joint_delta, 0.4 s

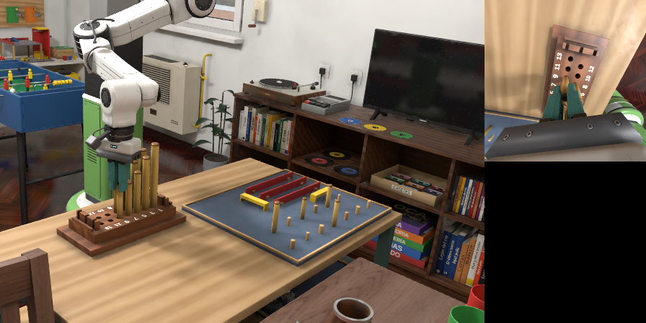R joints 100 71 -102 90 71 -79 -120, 612 -486 136, 0 0 -100, -92 -40 0, 14. Torso joints 541. Base. Camera 1621 -1225 658, -61 72 -33, 74 66 8

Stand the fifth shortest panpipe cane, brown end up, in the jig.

R493481490474485517490486
